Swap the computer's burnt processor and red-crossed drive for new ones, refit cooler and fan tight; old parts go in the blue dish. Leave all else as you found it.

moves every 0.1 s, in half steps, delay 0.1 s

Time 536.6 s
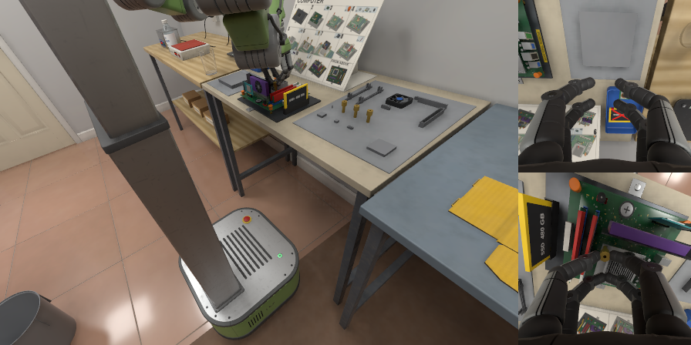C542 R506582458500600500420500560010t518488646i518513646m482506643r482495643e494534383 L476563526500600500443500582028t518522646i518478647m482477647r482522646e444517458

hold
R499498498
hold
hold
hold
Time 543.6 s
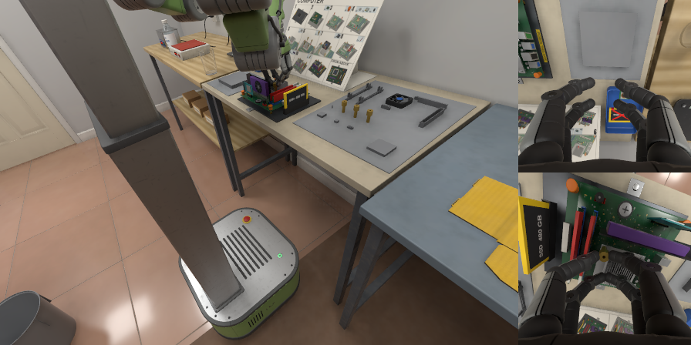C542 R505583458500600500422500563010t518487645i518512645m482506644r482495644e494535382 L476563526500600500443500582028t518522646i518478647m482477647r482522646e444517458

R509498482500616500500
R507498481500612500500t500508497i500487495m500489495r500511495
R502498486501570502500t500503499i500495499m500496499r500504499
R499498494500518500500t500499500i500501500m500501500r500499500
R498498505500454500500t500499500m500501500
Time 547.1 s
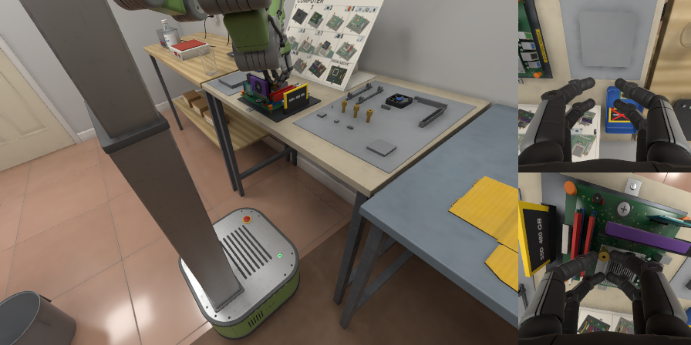C542 R506583458499600500422500562013t518485646i518514646m482509645r482493645e494535383 L476563526500600500443500582028t518522646i518478647m482477647r482522646e444517458

R508498485500594500500
R509500482500618500500t500511495i500482492m500485493r500516493
R507500481500612500500t500508497i500487495m500489495r500512495
R502498486500570500500t500503499i500495498m500496498r500504498
R499498494500518500500t500499500i500501500m500500499r500499500
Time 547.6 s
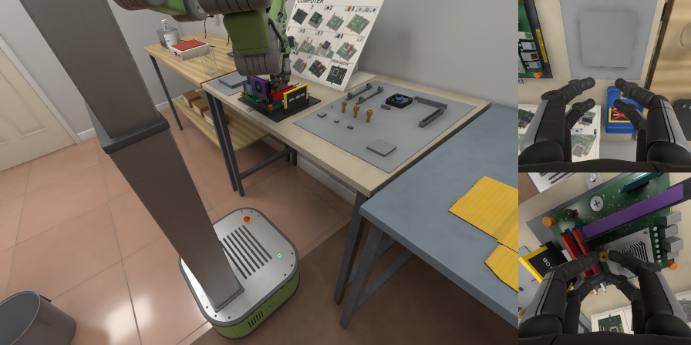C542 R507583455500600500485500599010t518487645i518512645m482507644r482496645e494537380 L476563526500600500443500582028t518522646i518478647m482477647r482522646e444517458

R498500505500454500500t500499500i500501500m500501500r500498500
R496500511500406500500t500501500i500499500m500499500r500500499
R493498512500384500500t500500499i500499500m500499500
R490498511500388500500t500499500m500503501r500498501
R493498508500428500500t500504499i500492497m500496499r500505499
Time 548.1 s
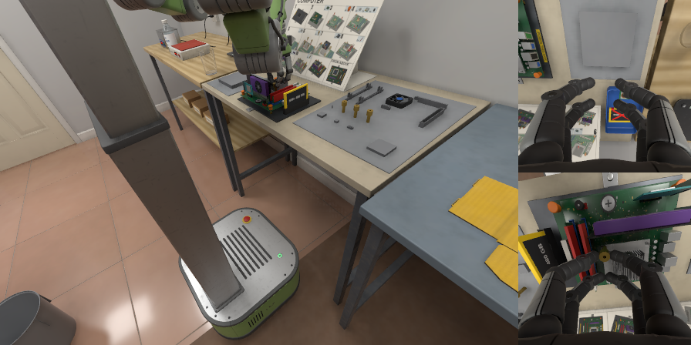C542 R506583456500600500444500583014t518485646i518515646m482508645r482494644e494536382 L476563526500600500443500582028t518522646i518478647m482477647r482522646e444517458

Rt500510497i500485494m500488495r500512495
Rt500512495i500482491m500484492r500516492
Ri500483492
Rt500511495m500486493r500514493
hold
R500498496502508499500t500511495i500482492m500485493
R505498491502548499500
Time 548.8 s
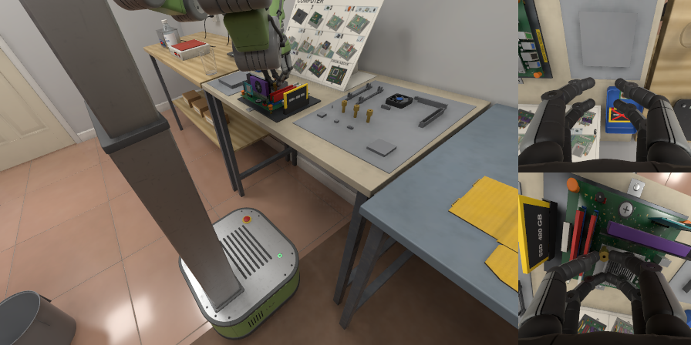C542 R506583458500600500421500561010t518487645i518513645m482506644r482496644e494535383 L476563526500600500443500582028t518522646i518478647m482477647r482522646e444517458

R508498485500594500500
R507498481500616500500
R504498480500612500500t500509497i500487495m500489495r500511495
R502498486501570502500t500503499i500496498m500496498r500504498
R500498496500518500500t500499500i500501500m500501500r500499500
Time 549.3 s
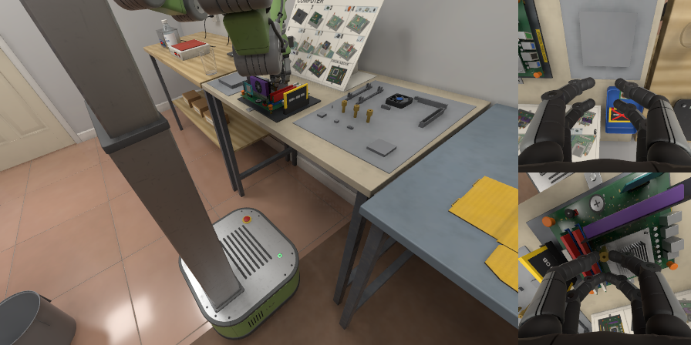C542 R507583455500600500485500599010t518487645i518513646m482506644r482495644e494537380 L476563526500600500443500582028t518522646i518478647m482477647r482522646e444517458

R498498505500454500500t500499500m500501500r500499500
R494498511500406500500i500499500m500499500r500501500
R491498513500384500500i500499500m500500499r500500499
R490498511500388500500t501499500i500499500m500502501r500498501
R494498507500428500500t501505498i500493497m500495498r500505498
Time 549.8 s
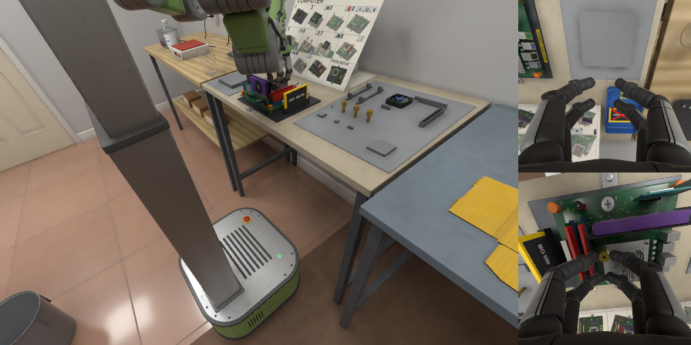C542 R506583456500600500444500583014t518485646i518515646m482508645r482494645e494536382 L476563526500600500443500582028t518522646i518478647m482477647r482522646e444517458

R498500501500482500500t500510496i500486494m500488495r500512495
R505498491502546499500t500512495i500482492m500484492r500516492
R508498485502594499500
R509498481500616500500m500485493
R507498481500612500500t500508497i500487495m500489495r500511495
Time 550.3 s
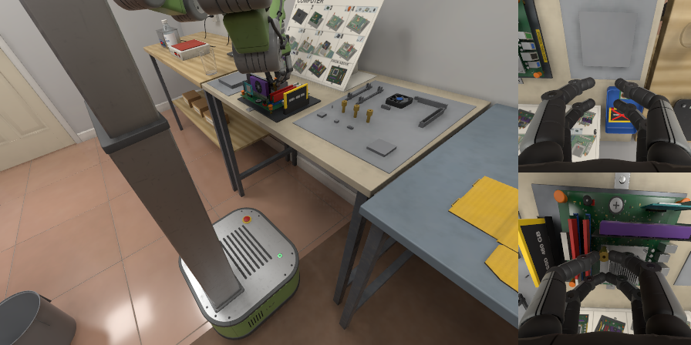C542 R506583457500600500446500584010t518487645i518512645m482507644r482496644e494536381 L476563526500600500443500582028t518522646i518478647m482477647r482522646e444517458

R502498486500572500500t500503499i500496498m500496498r500504498
R499498494500518500500t500499500i500501500m500501500r500499500
R497500504500454500500t500499500i500501500m500501500r500499500
R495500513500406500500i500499500m500499500r500501500
R492498515500384500500i500499500m500500499r500500499
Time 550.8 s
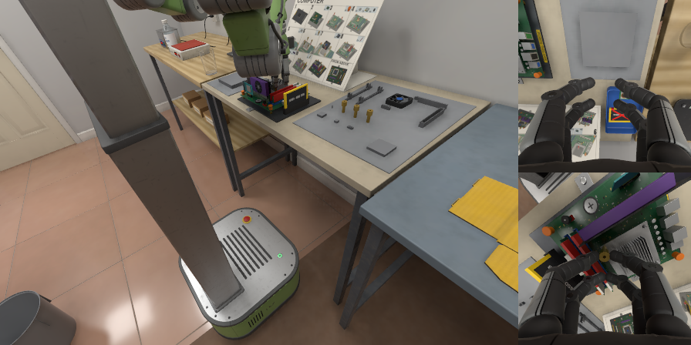C542 R507583455500600500482500598013t518485645i518515646m482508645r482494645e494537380 L476563526500600500443500582028t518522646i518478647m482477647r482522646e444517458

R490498511500386500500t500499500i500500501m500502501r500498501
R494498505500428500500t500504499i500493498m500495499r500505499e498486505 Le501502502
R497498499500482500500t500510497i500486494m500488495r500510495
R505498491500546500500t500512495i500482491m500484492r500516492
R508498485500594500500i500483492
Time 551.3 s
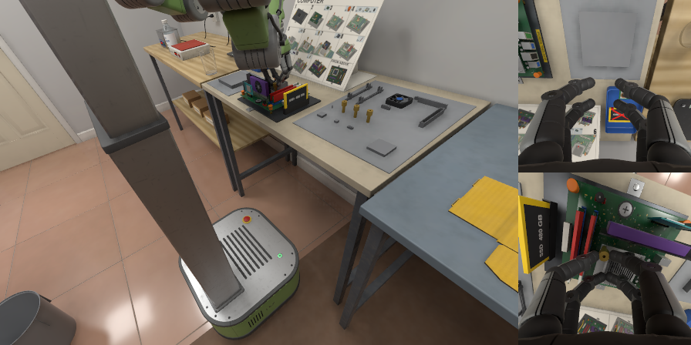C542 R506583458500600500422500562011t518486645i518513646m482507645r482495645e494534382 L476563526500600500443500582028t518522646i518478647m482477647r482522646e444518458

R509498481500616500500t500511496m500485493r500515493
R506498480500612500500t500508497i500487495m500489495r500511495
R502498486502572499500t500503499i500495498m500496498r500504498
R500498496500520500500t500499500i500500499m500501500r500499500
R498500505500454500500t500498500i500501500m500501500r500499500
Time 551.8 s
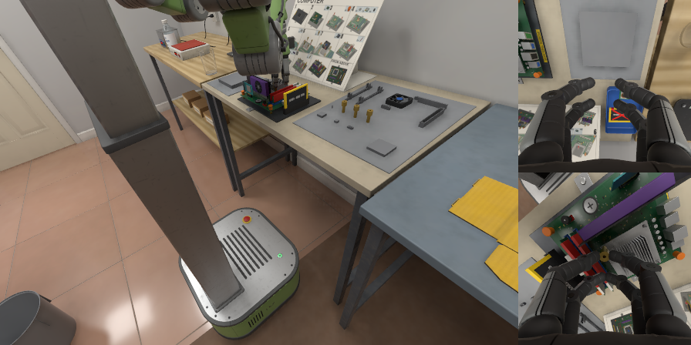C542 R507583454500600500495500600010t518487645i518513646m482507644r482495644e494536379 L476563526500600500443500582028t518522646i518478647m482477647r482522646e444518458

R494500511500406500500t500500499i500499500m500499500r500501500
R491498513500382500500t500500499i500499500m500500499r500500499
R490498511500388500500t500499501i500499500m500502501r500498501
R494498505500430500500t500504499i500493497m500495498r500505498
R497498499500482500500t500509497i500486494m500488495r500510495
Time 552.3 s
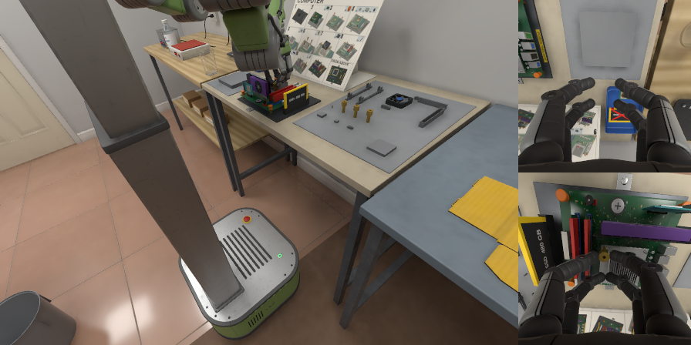C542 R506583457500600500428500570014t518485645i518515646m482509645r482493645e494534382 L476563526500600500443500582028t518522646i518478647m482477647r482522646e444518458

R505498491503544501500t500512495i500482492m500484492r500516492
R509498487503594501500
R509498482500616500500r500515493
R507498481498612501500t500508497i500487495m500489495r500511495
R502498486500572500500t500503499i500496498m500496498r500504498
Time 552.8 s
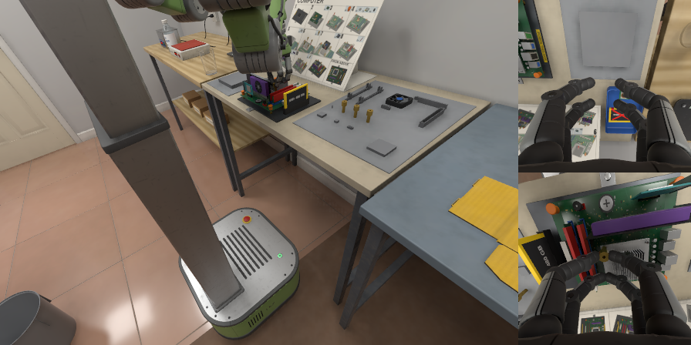C542 R507583456500600500465500594010t518487645i518512645m482506644r482495644e494536381 L476563526500600500443500582028t518522646i518478647m482477647r482522646e444518458

R500498496500518500500t500499500i500501500m500501500r500499500
R497498504500454500500t500499500i500501500m500501500r500499500
R496498511500406500500t500500499i500499500m500499500
R491500513500384500500i500499500m500499500
R490498511500388500500t500498501i500500501m500503501r500497501
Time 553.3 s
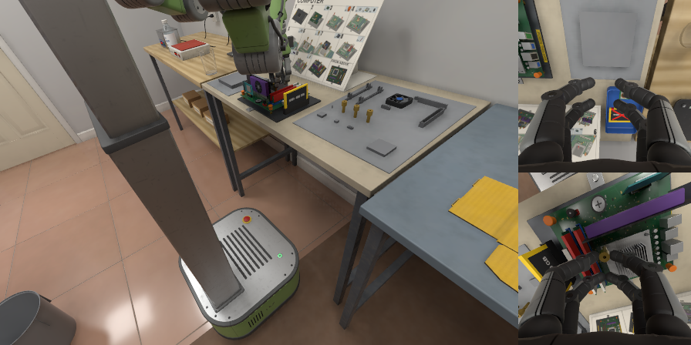C542 R507583456500600500463500593014t518485645i518515646m482508645r482494645e494536381 L476563526500600500443500582028t518522646i518478647m482477647r482522646e444518458

R492498506502428499500t500504500i500493498m500496499r500505499
Rt500509497i500486494m500488495r500510495
R499498498500496500500t500512495i500482491m500484492r500516492
R501498497i500484492m500486493
Rt500512496i500483493m500485493r500515493
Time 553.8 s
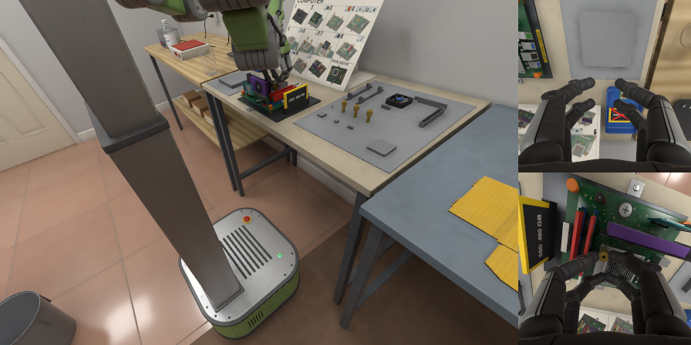C542 R505583458500600500421500561010t518486645i518512645m482506644r482495644e494534382 L476563526500600500443500582028t518522646i518478647m482477647r482522646e444518458

hold
R500498496500508500500
R505498491500550500500t500510495i500484493m500486493r500514493
R509498487500594500500t500508496i500486494m500489495r500512495
R509500482500616500500t500507497i500489495m500491496r500509496
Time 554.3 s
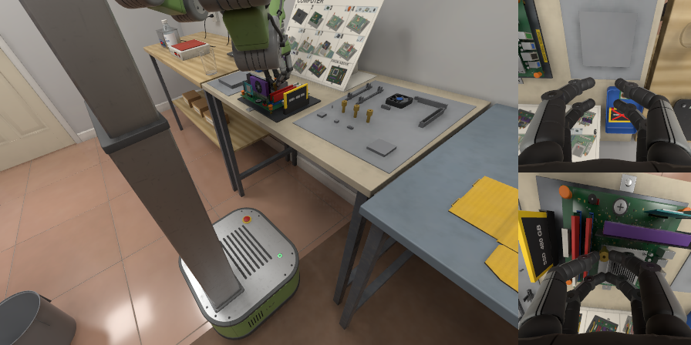C542 R506583457500600500437500578010t518487646i518513646m482506644r482495644e494535382 L476563526500600500443500582028t518522646i518478647m482477647r482522646e444518458

R506498480500612500500t500505498i500492497m500494497r500507497
R502498486500570500500t500502499i500497499m500498499r500502499
R500500496500518500500t500499500i500499500m500500499r500500499
R498500505500456500500i500501500m500501500r500499500
R496498511500406500500i500500499m500499500
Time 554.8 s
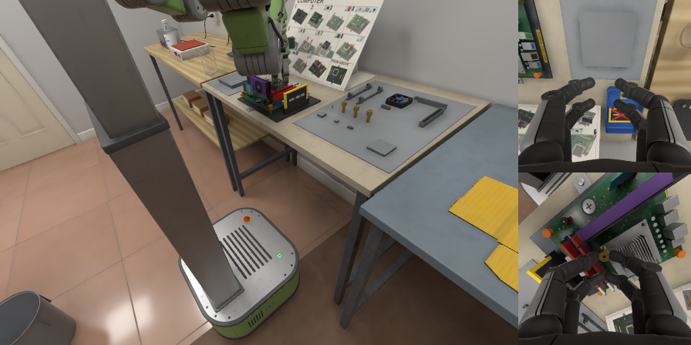C542 R507583455500600500490500600012t518486646i518514646m482508645r482494645e495536380 L476563526500600500443500582028t518522646i518478647m482477647r482522646e444518458

R493498512500384500500t500499500i500501500m500500499r500499500
R490498511502388499500i500499500m500502501r500498501
R492498506502428499500t500505498i500491497m500495498r500505498
R497498499500482500500t500510497i500484494m500488495r500511495
R505500491500546500500t500512496i500481492m500484493r500517492
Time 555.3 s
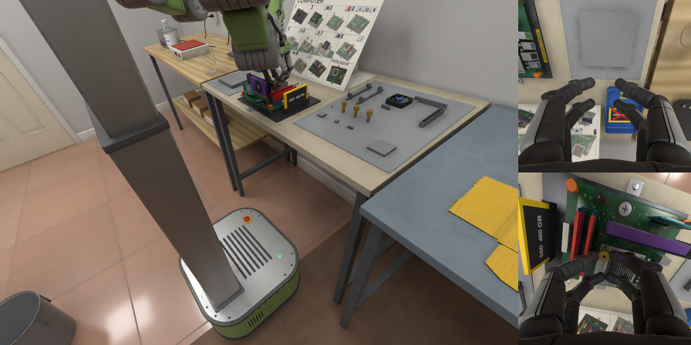C542 R506583458500600500421500561011t518486645i518513646m482507645r482494645e494534382 L476563526500600500443500582028t518522646i518478647m482477647r482522646e444518458

R508500485500594500500
R509500481500616500500t501511495
R506498480500612500500t501508497i500487495m500489495r500511495
R502498486500570500500t500503499i500495498m500496498r500504498
R499500494500518500500t499499500i500500499m500501500r500499500
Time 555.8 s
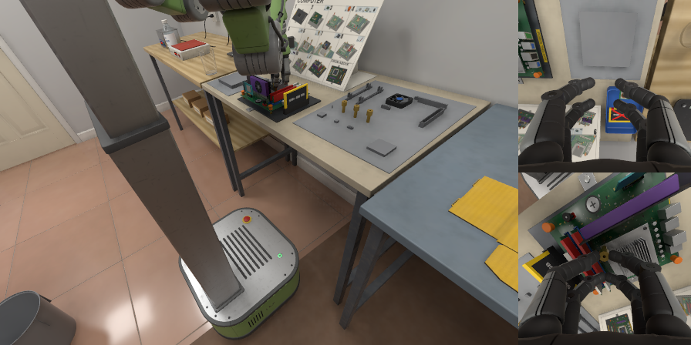C542 R507583454500600500492500600010t518487646i518513646m482506645r482495645e494536380 L476563526500600500443500582028t518522646i518478647m482477647r482522646e444518458

R498500505500454500500t499498500i500501500m500501500r500499500
R495498513500406500500t500500499i500499500m500499500r500501500
R491498513500384500500t500499500i500499500m500500499r500500499
R490498511502388499500t501499501i500499500m500502501r500498501
R494498505502428499500t501504499i500493497m500495498r500505498
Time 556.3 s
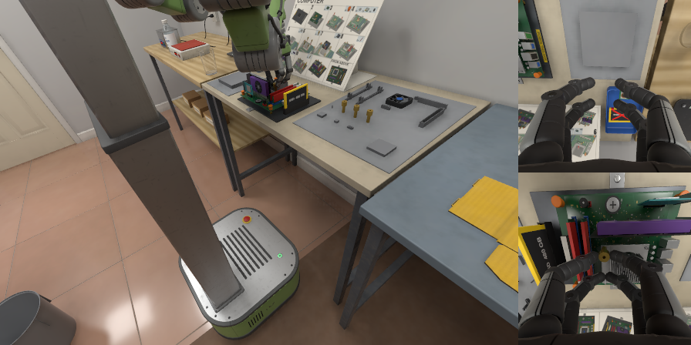C542 R506583457500600500435500576014t518485646i518515646m482508645r482493645e494535382 L476563526500600500443500582028t518522646i518478647m482477647r482522646e444518458

R497498499500482500500t501510496i500485494m500488495r500513494
R505500491500546500500t500512495i500482492m500484492r500517492
R508498485501594502500
R509498481501616502500t500511496m500485493
R507498481500612500500t500508497i500487495m500488495r500511495
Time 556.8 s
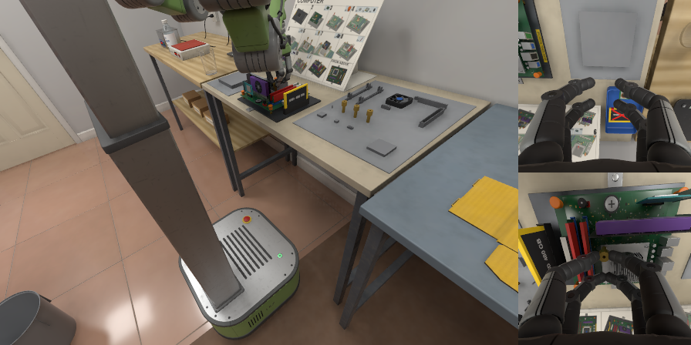C542 R507583456500600500455499589010t518487645i518513645m482507644r482496644e494535381 L476563526500600500443500582028t518522646i518478647m482477647r482522646e444518458

R503498488500572500500t500503499i500495498m500496498r500504498
R499498494500518500500t500499500i500501500m500501500r500499500
R497498504500454500500t500498500i500501500m500501500
R496500511500406500500t500500499i500499500m500499500r500501500
R492500515500384500500t500500499i500499499m500500499r500500499
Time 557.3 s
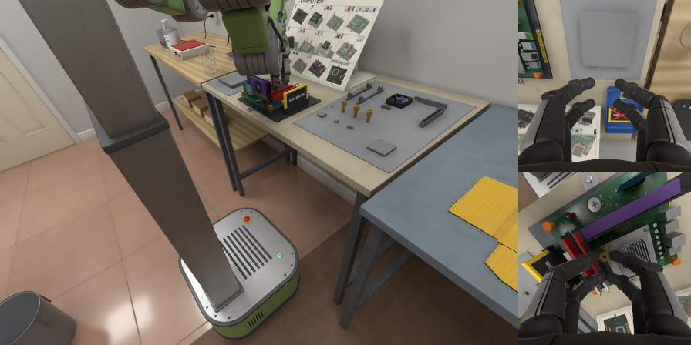C542 R507583455500600500473500596014t518485646i518515646m482508645r482494645e494536380 L476563526500600500443500582028t518522646i518478647m482477647r482522646e444518458

R491498513500388500500t500498501i500501500m500504501r500494501
R494498505500430500500t500502500i500494498m500496499r500504499
R497498499502482499500t500508498i500487496m500489496r500509496
R505498491502544499500t500512495i500481492m500482492r500519491
R508498485500594500500m500485493r500516492
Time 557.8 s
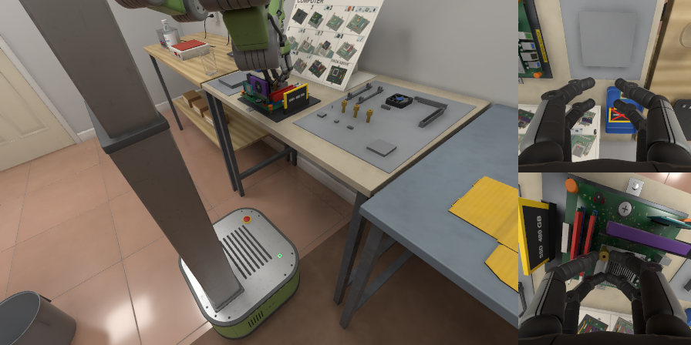C542 R506583458500600500425500566010t518486645i518513645m482506644r482495645e494535382 L476563526500600500443500582028t518522646i518478647m482477647r482522646e444518458

R509498481500616500500t500511495m500485493r500516492
R506498480500612500500t500508497i500487495m500489495r500512495
R502498486500572500500t500503499i500495498m500496498r500504498
R499498494500518500500t500499500i500501500m500501500r500499500
R498500505500454500500t500498500i500501500m500501500r500499500
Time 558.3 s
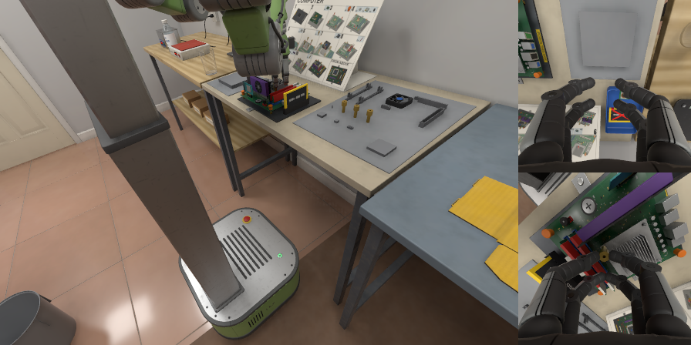C542 R507583454500600500496500600011t518486645i518513646m482507645r482495645e494537379 L476563526500600500443500582028t518522646i518478647m482477647r482522646e444518458

R494500511500406500500t500500499i500499500m500499500r500501500
R491498513500384500500t500500499i500499500m500500499r500500499
R490498511500388500500t500499501m500501501r500500501
R494498507500428500500t500504499i500491496m500494497r500507497
Rt500510497i500484493m500486494r500514493
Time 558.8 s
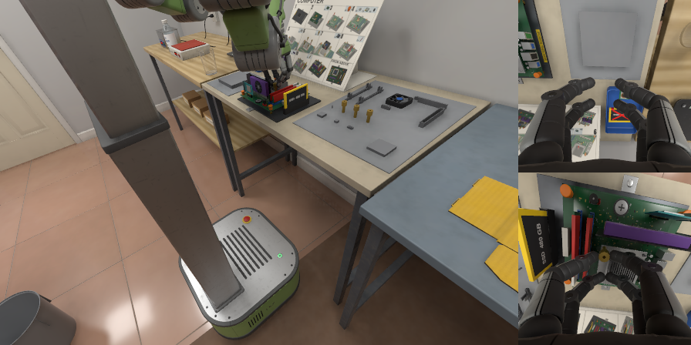C542 R506583457500600500424500565014t518485645i518514646m482509645r482493645e494535382 L476563526500600500443500582028t518522646i518478647m482477647r482522646e444518458

Rt500511495i500482492m500484492r500516491
Rt500511496
Rm500485493r500515493
hold
R500498496500508500500
R505498491500548500500
R508498485500592500500
